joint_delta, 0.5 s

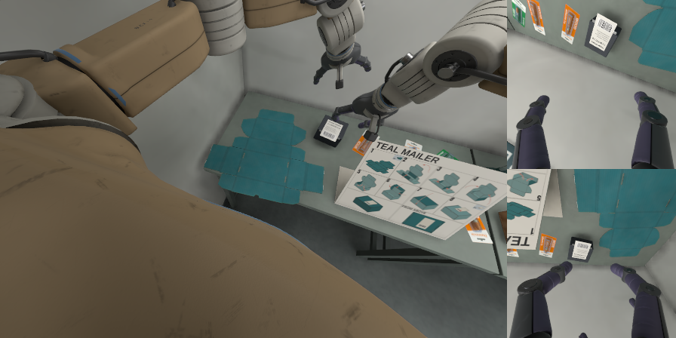R joints 106 -5 -112 68 -56 4 60, 527 -2 324, 37 19 -91, -31 95 7, 59, tips 0 -38 146, 0 37 147. L joints 92 5 -84 52 -60 -24 67, 653 96 365, 64 -13 -76, -34 84 -43, 126, tips 0 75 146, 0 -74 147. Torso joints 712. Base. Head 34 63. Camera 70 36 711, 38 26 -89, 56 -83 0

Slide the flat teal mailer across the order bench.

R500500500499500500500501t500500500i500500500 L614533271607335742667500i500500500
